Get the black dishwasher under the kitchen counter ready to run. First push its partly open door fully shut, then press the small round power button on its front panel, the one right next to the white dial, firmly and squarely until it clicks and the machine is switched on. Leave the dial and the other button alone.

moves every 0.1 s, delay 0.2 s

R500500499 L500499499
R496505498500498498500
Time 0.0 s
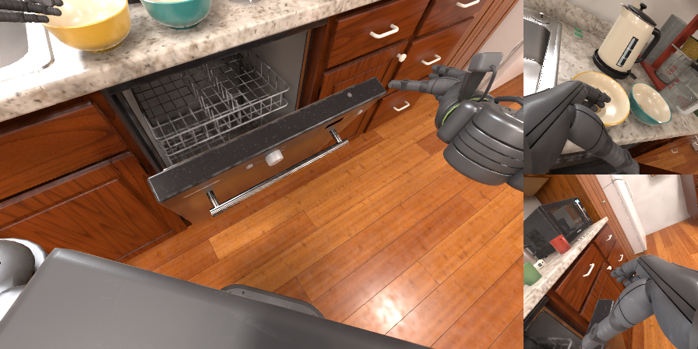C556 R569560342458534584590504543081t513490603i518589604m503590605r489590602l476588586e627552253 L428532346583541538550477416080t513510603i518411604m503411605r489410602l476412586e378530242

R489515496499496495500
R481527494497492490500
R473537491496489487500
R468543489496487484500
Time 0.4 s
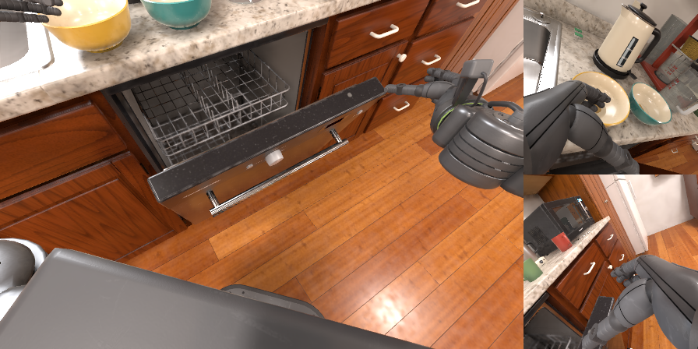C556 R567563342457535583589501545081t513490603i518589604m503590605r489590602l476588586e627553253 L428532346583541538550477416080t513510603i518411604m503411605r489410602l476412586e378530242

R465546486496486483500e492516514
R463546484497485483500e491516515
R463546483497485483500e490518515
R462545481498484483500e489519515
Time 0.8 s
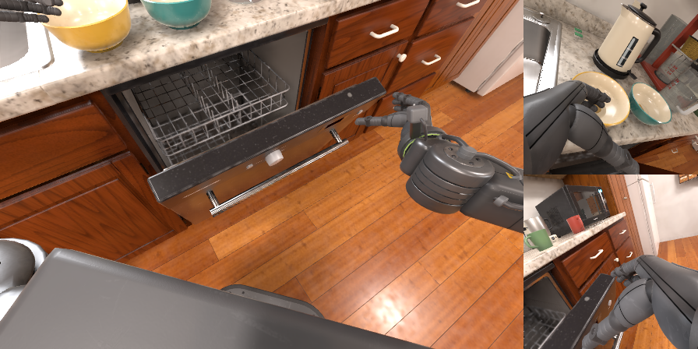C556 R558575339454545576582490556081t513490603i518589604m503590605r489590602l476588586e625558257 L428532346583541538550477416080t513510603i518411604m503411605r489410602l476412586e378530242

R462545479498484484500e488520515
R462544476499483484500e487523512
R462543474500483484500e486530508
R462541473501483484500e485538502
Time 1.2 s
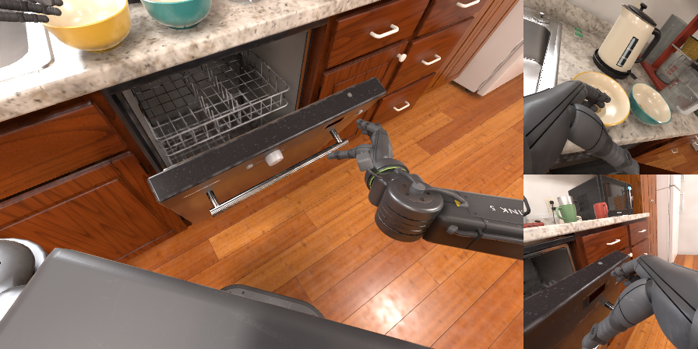C556 R545592332451557566566476571081t513490603i518589604m503590605r489590602l476588586e621564262 L428532346583541538550477416080t513510603i518411604m503411605r489410602l476412586e378530242

R463540472502484485500e484542497
R467535474502485487500e485540493
R473529477502487489500e487535490
R481520484502491492500e491525491
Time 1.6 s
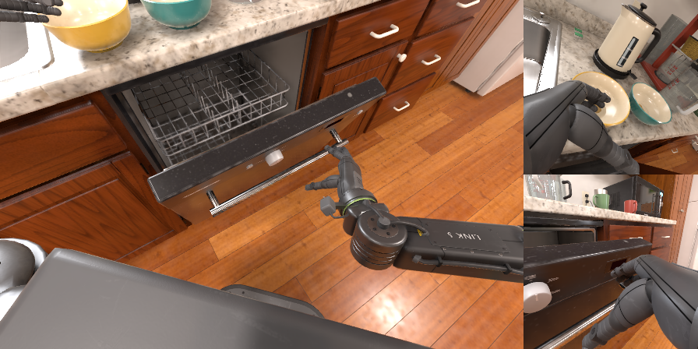C556 R532606324451566557547465581081t513490603i518589604m503590605r489590602l476588586e616575264 L428532346583541538550477416080t513510603i518411604m503411605r489410602l476412586e378530242

R490511490
hold
hold
hold
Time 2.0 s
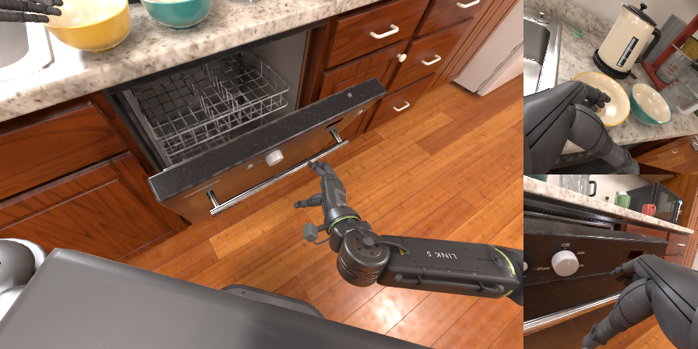C556 R526613319451569554536459584081t513490603i518589604m503590605r489590602l476588586e613584261 L428532346583541538550477416080t513510603i518411604m503411605r489410602l476412586e378530242

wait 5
R498497509501498498500
R494495519502497496500
R490493528503495494500
R488492532504495493500
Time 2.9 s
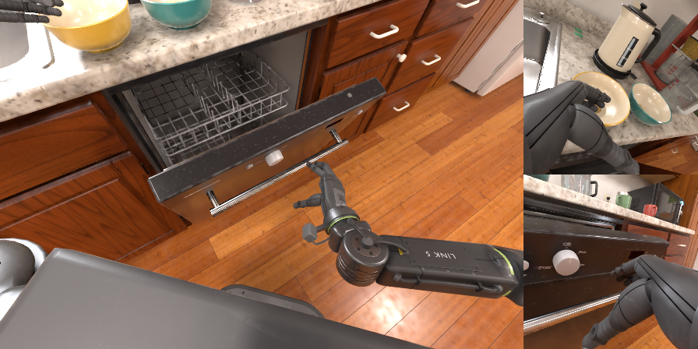C556 R526613319451569554535459584081t513490603i518589604m503590605r489590602l476588586e613584261 L428532346583541538550477416080t513510603i518411604m503411605r489410602l476412586e378530242

R486490531504495493500e488490526
R485487532504495493500e487488527
R483485534505494492500e485486529
R481483539505493492500e482484531
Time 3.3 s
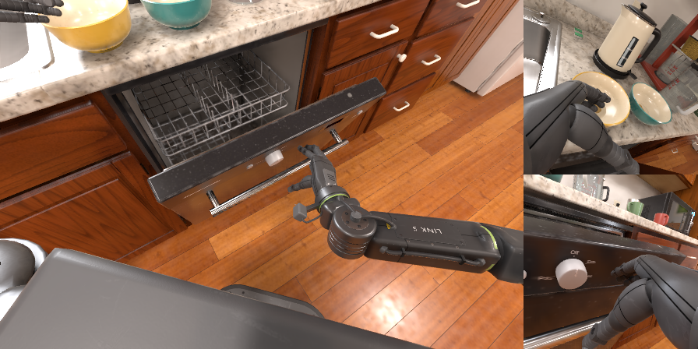C556 R522611328453570554528454584081t513490603i518589604m503590605r489590602l476588586e609582268 L428532346583541538550477416080t513510603i518411604m503411605r489410602l476412586e378530242

R476483546506492490500i503507498e478482534
R474482550506492489500i503509497e475480535
R473483552506491489500i504510497e472479534 L500500500
R473484553506491489500i504510497e471479532
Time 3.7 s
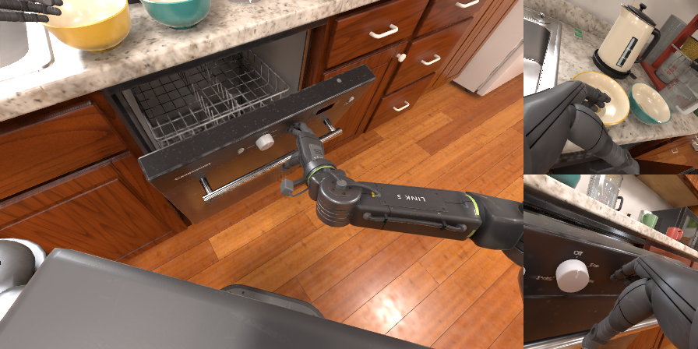C556 R516606341456572554517447583081t513490603i515583606m503590605r489590602l476588586e604578278 L428532346583541538550477416080t513510603i518411604m503411605r489410602l476412586e377530242

R473485553506491489500i505511496e469479530
R473486553507491489500i505511496e466480529
R473488552507491489500i506511496
R474489549507492489500i506511496
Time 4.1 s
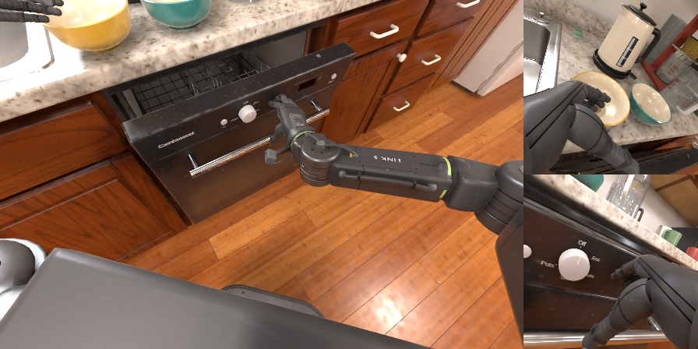C556 R507601360460574555501441580081t513490603i516586605m503590605r489590602l476588586e595571288 L428532346583541538550477416080t513510603i518411604m503411605r489410602l476412586e378530242

R478492543505493491500i505510496
R482494535504495492500
R487496526503496494500i502506497
R492497517503497496500i498497501
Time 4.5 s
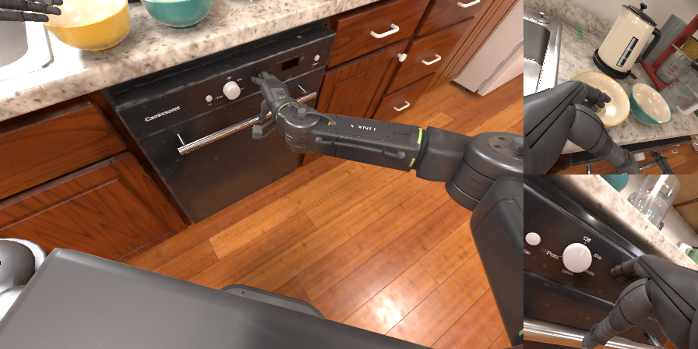C556 R500598374464574556488436576081t513490603i520591603m503590605r489590602l476588586e583566296 L428532346583541538550477416080t513510603i518411604m503411605r489410602l476412586e378529242

R499499505503498498500i496494503 L501499498
R504500494504498500500i497495502e505504497
R507502484506498501500i498498501e514510492
R507504478508497503500
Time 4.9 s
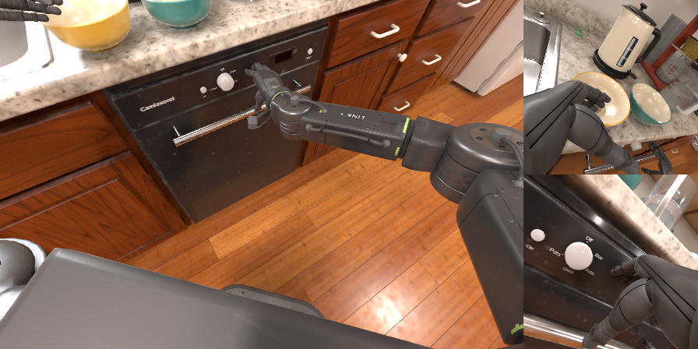C557 R496597381465574557481435573081t513490603i520591603m503590605r489590602l476588586e578564298 L429532346583541538550477416080t513510603i518411604m503411605r489410602l476412586e378529242

R503506475510497503500
R499506476511496504500
R496506479511497503500
R494505484509497503500
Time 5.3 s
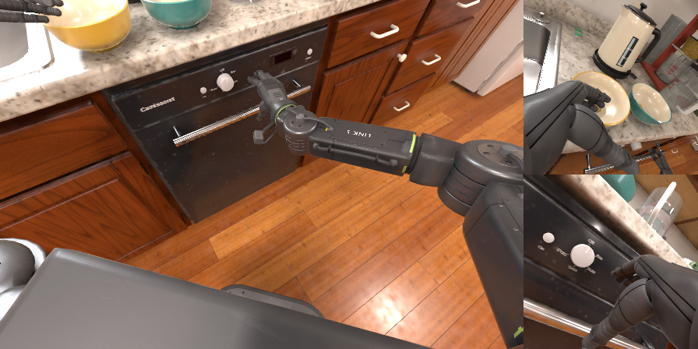C557 R498598375462569562480429568081t513490603i518589604m503590605r489590602l476588586e582569295 L428532346583541538549477416080t513510603i518411604m503411605r489410602l476412586e378530241

R496503489506498502500
hold
hold
hold
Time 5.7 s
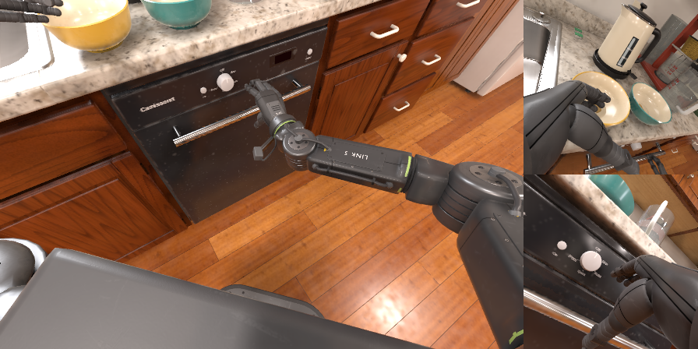C557 R496600370458561567480422559081t513490603i518589604m503590605r489590602l476588586e584577291 L428532346583541538549477416080t513510603i518411604m503411605r489410602l476412586e378530241

hold
Rt504502501i500503499
Rt528520501i501510495m500507499r500503499
Rt548545491i503523486m500517496r499510496l498503498
Rt545568474i504527481m500532486r497520490l495506496
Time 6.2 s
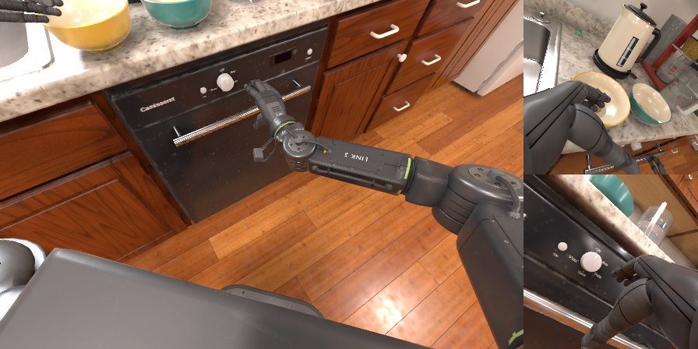C557 R496600370458561567481421559081t515491604i518590604m503590605r489590602l476588586e584578291 L428532346583541538549477416080t513510603i518411604m503411605r489410602l476412586e378529241

Rt514575461i504522483m500530483r497523486l492511491
R500499499t489556468i502511490m500516490l492513488
Rt481530483m500508493r498510492l495508492
Rt489509497i501500500m500502498
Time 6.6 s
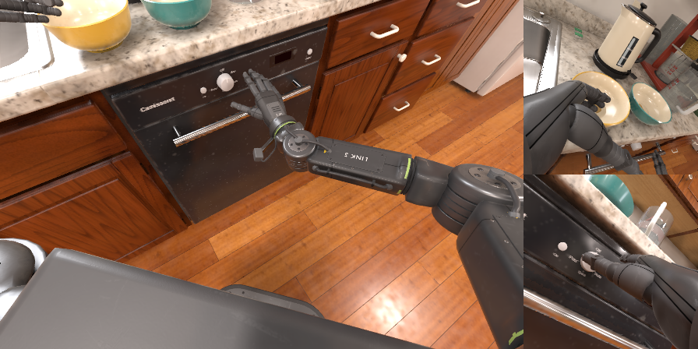C557 R496600370458561567481421559050t568556580i521615588m503620594r487609593l472593582e584578291 L428532346583541538550477416080t513510603i518411604m503411605r489410602l476412586e378529241

Rt495498505i501494506m500482512r500494505l499500500
Rt493491511i502485512m501433514r503454517l502480512
Rt486487513i502479515m501411482r505420496l509445509
Rt480486510i502486509m501432451r505426461l514433480
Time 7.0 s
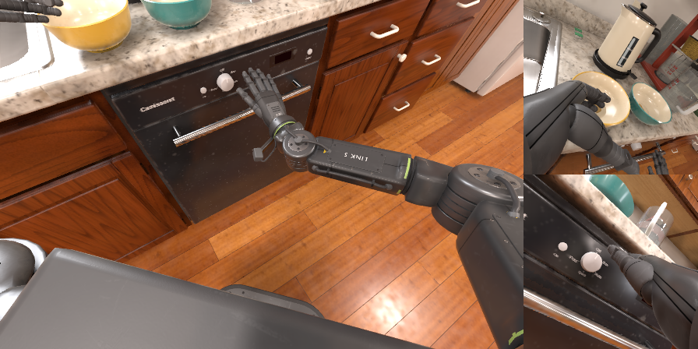C557 R496600370458561567481421559020t550582568i523615588m503615597r486614590l467600575e584578291 L428532346583541538550477416080t513510603i518411604m503411605r489410602l476412586e378529241

Rt484490506i500490505r501459451l510454461
Rt491495500i500494503r500492468l507485464
Rt496498499i499495502m500501494r501500487
Rt500498501i500497501l501501495
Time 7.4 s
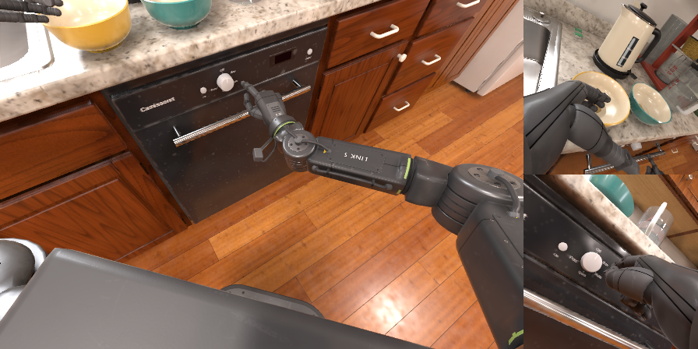C557 R496600370458561567481421559000t530569580i525597600m504533560r491531563l479532563e584578291 L428532346583541538550477416080t513510603i518411604m503411605r489410602l476412586e378529241

R496500497501500500500t500498501r500500497
R488502492502499501500t500499500e492504502
R479504487506498501500
R471506483510497502500
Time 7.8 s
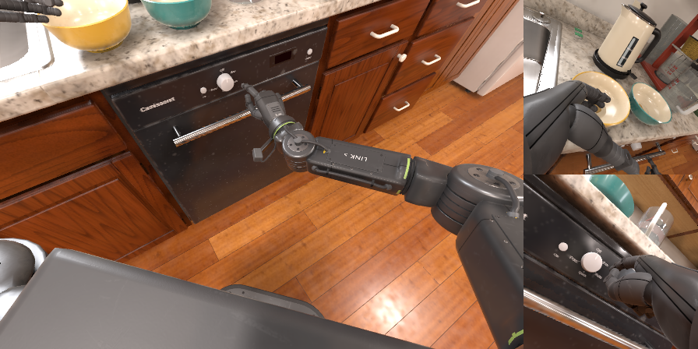C557 R495600369458560568481421558000t528566580i524592602m504534554r491531549l481532546e584578291 L428532346583541538550477416080t513510603i518411604m503411605r489410602l476412586e378529241

R464507484514496503500
R460508487516496504500e465528496
R459507494515496504500e460521499
R463505504511497503500e459511503
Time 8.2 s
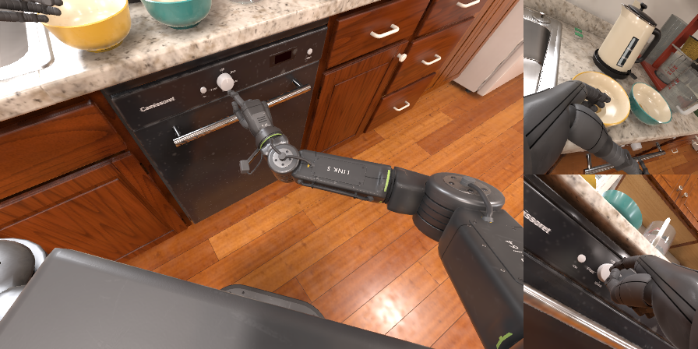C557 R487602366455554571481416551000t527566579i524592602m504534554r491531549l481532546e578583291 L428532346583541538550477416080t513510603i518411604m503411605r489410602l476412586e378529241

R470503512
R479501516503499501500
R486500515
R492499512
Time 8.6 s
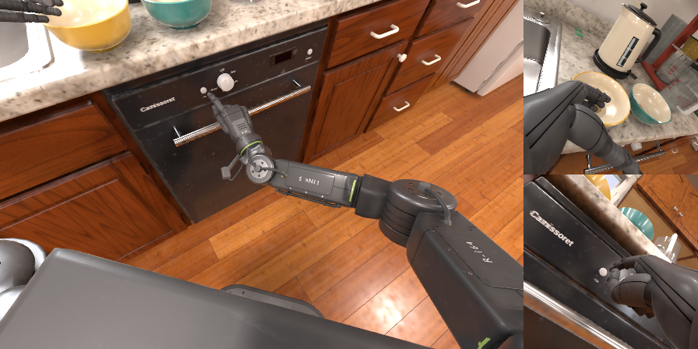C557 R474604367450542576482409538000t527566579i524592602m504534554r491531549l481532546e566588291 L429532346583541538550477416080t513510603i518411604m503411605r489410602l476412586e378529241

R495498508e488501501
hold
R499499502
hold
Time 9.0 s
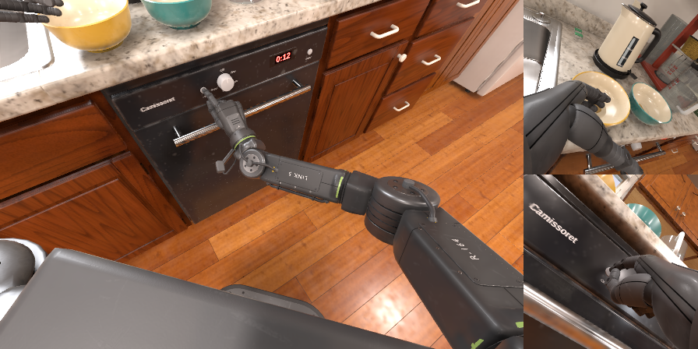C557 R471604371450541576482409537000t527566579i524592602m504534554r491531549l481532546e560588292 L429532346583541538550477416080t513510603i518411604m503411605r489410602l476412586e378529241

hold
Ri500502499
R501500499
R505500492
R511499484
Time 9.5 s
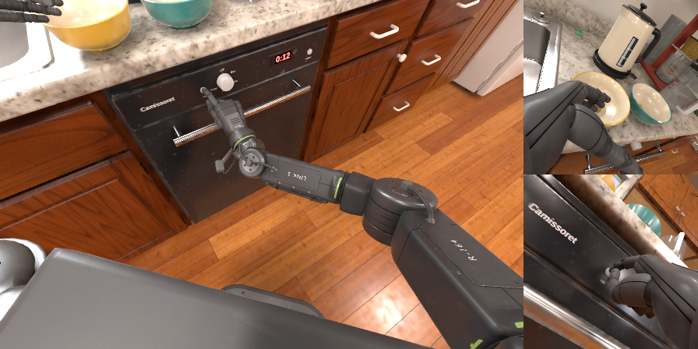C556 R470604371450540577483409537000t527566579i524591602m504534554r491531549l481532546e559588292 L428532346583541538550477416080t513510603i518411604m503411605r489410602l476412586e378529242

R519498472497500498500i500501500
R526496464494500497500
R531495460490500494500e550494491
R532493459487500492500i500499500e550484495
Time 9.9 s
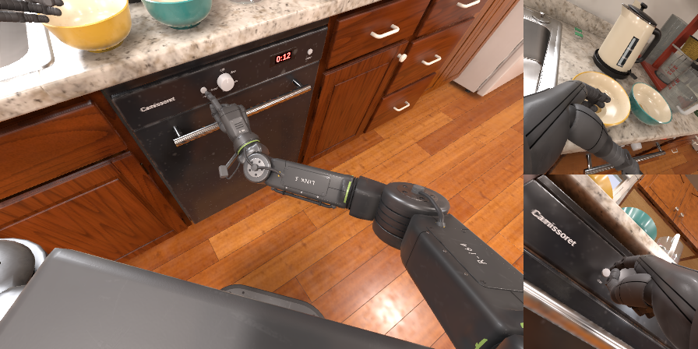C557 R474604366451542576482410538000t527566579i524593601m504534554r491531549l481532546e564590290 L429532346583541538549477416080t513510603i518411604m503411605r489410602l476412586e378529241

R532493460485500490500e548475498
R531493461483499489500
R532493462484499489500
R532493463485499490500
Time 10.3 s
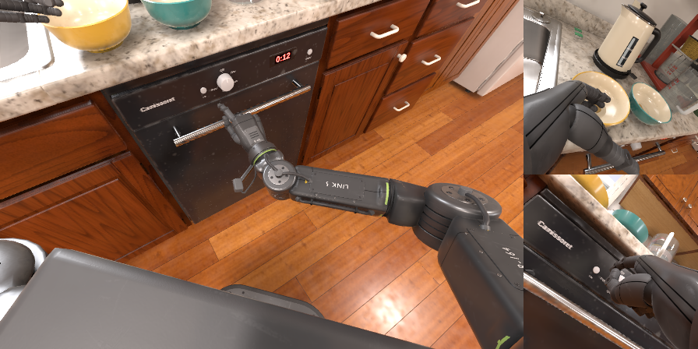C556 R484602353455556570475417550000t527566579i524592602m504534554r491531549l481532546e579587288 L428532346583541538549477416080t513510603i518411604m503411605r489410602l476412586e378530242

R529495468489500492500
R523497475493500495500e524482494
R515499484e515489496
R508499492e508494498
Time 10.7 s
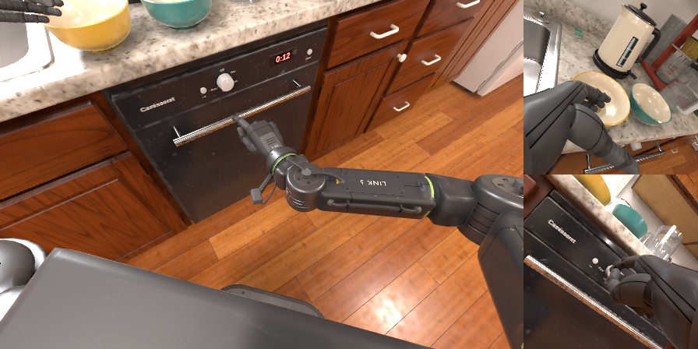C556 R494601342461570560467429562000t527566579i524592602m504534554r491531549l481532546e592578287 L428532346583541538549477416080t513510603i518411604m503411605r489410602l476412586e378530242

hold
hold
hold
Rt500498502
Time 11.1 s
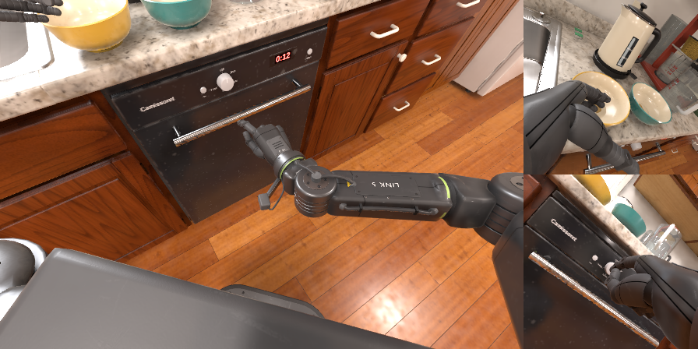C556 R497600339462572558466431563000t527566579i524592602m504534554r491531549l481532546e596575285 L428532346583541538550477416080t513510603i518411604m503411605r489410602l476412586e378530242

Rt499487513i498499501m500498510r500498504l501499500
Rt495460526i496498502m500508534r500499524l502496510
Rt490437524i494497503m499535548r499518547l500505534
Rt488439511m499555538r498549548l495534544
Rt490458499m499547517r498558528l494559527
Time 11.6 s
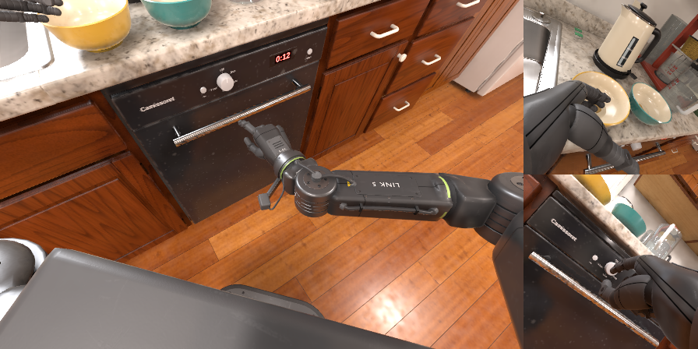C556 R497600339462572558466431563000t526553593i522592602m504532567r492528556l482530548e596575286 L428532346583541538550477416080t513510603i518411604m503411605r489410602l476412586e378530242

Rt494480496l496547507
Rm500509499r500519498l498523496
Rr500507498l500509496
Rm500502500l500505497
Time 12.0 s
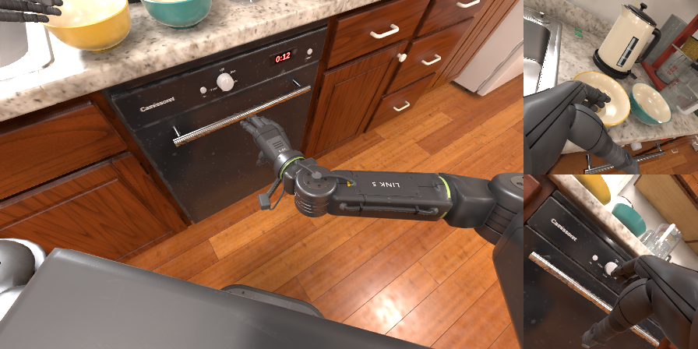C556 R497600339462572558466431563081t514492604i518589604m503586606r489583604l477578590e596575286 L428532346583541538550477416080t513510603i518411604m503411605r489410602l476412586e378530242

hold
hold
hold
hold
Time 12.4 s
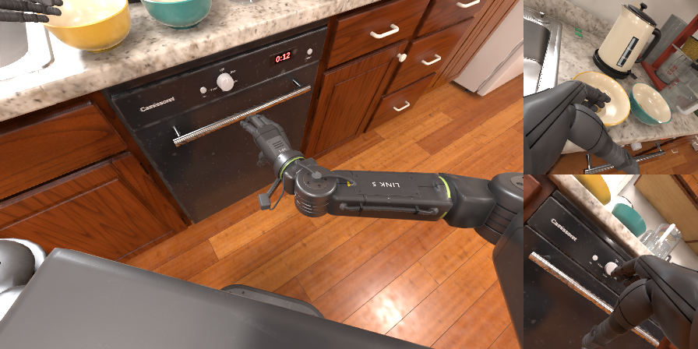C556 R497600339462572558466431563081t513490603i518589604m503590605r489590602l477585587e596575286 L428532346583541538550477416080t513510603i518411604m503411605r489410602l476412586e378530242

hold
hold
hold
hold
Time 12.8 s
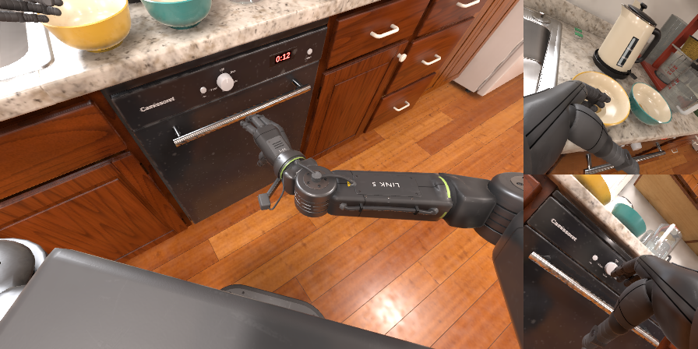C556 R497600339462572558466431563081t513490603i518589604m503590605r489590602l477585587e596575286 L428532346583541538550477416080t513510603i518411604m503411605r489410602l476412586e378530242

hold
hold
hold
hold
hold
hold
hold
hold
Rl499502499
done
